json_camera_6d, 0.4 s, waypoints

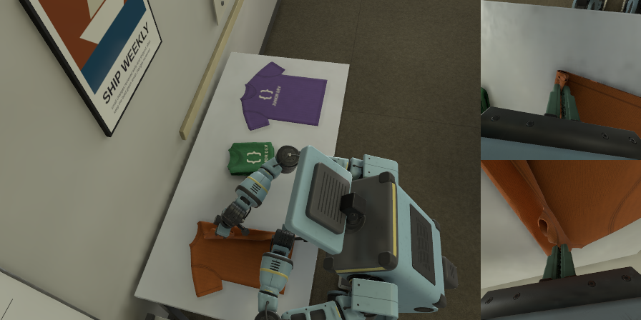R -94 301 1679, -35 46 82, -25 80 -55, 4. L 205 329 1678, 20 15 97, -20 97 -11, 5. Base. Camera 1638, -10 -55 -83
{"right": {"position": [-0.094, 0.301, 1.679], "rotation": [0.905, 0.393, 0.164, -0.245, 0.797, -0.552], "gripper": 0.004}, "left": {"position": [0.205, 0.329, 1.678], "rotation": [0.959, 0.174, -0.225, -0.201, 0.974, -0.105], "gripper": 0.005}, "base": [0.000, 0.000, 0.000]}

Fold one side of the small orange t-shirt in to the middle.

{"right": {"position": [-0.090, 0.285, 1.682], "rotation": [0.906, 0.392, 0.163, -0.246, 0.797, -0.552], "gripper": 0.005}, "left": {"position": [0.206, 0.324, 1.680], "rotation": [0.959, 0.174, -0.226, -0.201, 0.974, -0.104], "gripper": 0.006}, "base": [0.000, 0.000, 0.000]}
